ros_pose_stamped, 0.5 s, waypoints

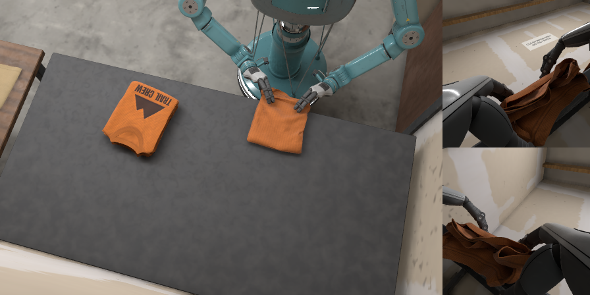R 460 -45 1, 78 51 -37, 32 20 93, 85, tips 15 -2 124, 21 96 127, 4 100 125. L 468 75 -8, 77 -51 -38, -31 21 -93, 87, tips 15 2 125, 21 -99 126, 4 -100 125. Base. Camera 1154 -43 1528, -30 -8 -95, -21 98 -2
right_pose: {position: {x: 0.4596, y: -0.0449, z: 0.0012}, orientation: {x: 0.397, y: 0.727, z: 0.493, w: 0.265}}
right_gripper: {position: 0.0848}
right_thumb: {thumb_x: 0.0149, thumb_y: -0.0020, thumb_z: 0.1245}
right_index: {index_x: 0.0209, index_y: 0.0960, index_z: 0.1271}
right_middle: {middle_x: 0.0040, middle_y: 0.0996, middle_z: 0.1253}
left_pose: {position: {x: 0.4683, y: 0.0753, z: -0.0085}, orientation: {x: -0.392, y: 0.731, z: -0.491, w: 0.265}}
left_gripper: {position: 0.0866}
left_thumb: {thumb_x: 0.0150, thumb_y: 0.0022, thumb_z: 0.1246}
left_index: {index_x: 0.0209, index_y: -0.0987, index_z: 0.1255}
left_middle: {middle_x: 0.0037, middle_y: -0.1000, middle_z: 0.1254}
base: {forward: 0.0000, left: 0.0000, turn_left: 0.000}

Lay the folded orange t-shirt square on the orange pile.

right_pose: {position: {x: 0.4507, y: -0.0471, z: 0.0101}, orientation: {x: 0.397, y: 0.727, z: 0.493, w: 0.265}}
right_gripper: {position: 0.0440}
right_thumb: {thumb_x: 0.0149, thumb_y: 0.0207, thumb_z: 0.1245}
right_index: {index_x: 0.0209, index_y: 0.0787, index_z: 0.1253}
right_middle: {middle_x: 0.0041, middle_y: 0.0764, middle_z: 0.1253}
left_pose: {position: {x: 0.4543, y: 0.0785, z: 0.0051}, orientation: {x: -0.392, y: 0.731, z: -0.492, w: 0.265}}
left_gripper: {position: 0.0426}
left_thumb: {thumb_x: 0.0150, thumb_y: -0.0201, thumb_z: 0.1245}
left_index: {index_x: 0.0210, index_y: -0.0748, index_z: 0.1254}
left_middle: {middle_x: 0.0038, middle_y: -0.0767, middle_z: 0.1253}
